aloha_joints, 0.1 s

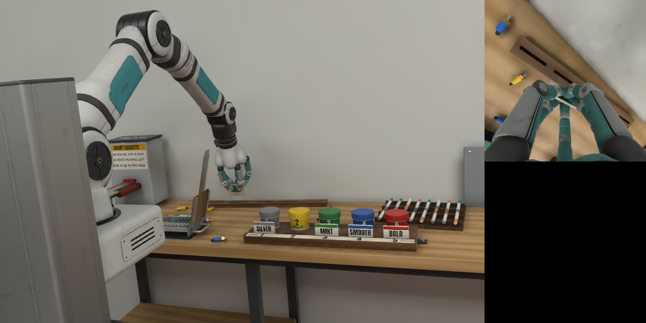R joints 1 45 81 3 34 97, 770 1 74, 33 3 -94, -16 -98 -9, 10, tips 0 -13 145, 8 -3 143, 8 8 144, -9 11 145, -14 -3 145. Torso joints 683. Base. Camera -590 -599 427, 91 38 -18, 37 -92 -9
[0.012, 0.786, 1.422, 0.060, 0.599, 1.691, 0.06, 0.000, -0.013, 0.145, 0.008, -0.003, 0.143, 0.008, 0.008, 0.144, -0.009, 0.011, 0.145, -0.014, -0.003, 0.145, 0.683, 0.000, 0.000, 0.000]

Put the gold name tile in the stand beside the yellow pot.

[0.033, 0.670, 1.531, 0.095, 0.608, 1.428, 0.00, 0.000, -0.007, 0.142, 0.002, 0.000, 0.140, 0.002, 0.002, 0.139, -0.002, 0.003, 0.139, -0.004, -0.001, 0.139, 0.683, 0.000, 0.000, 0.000]
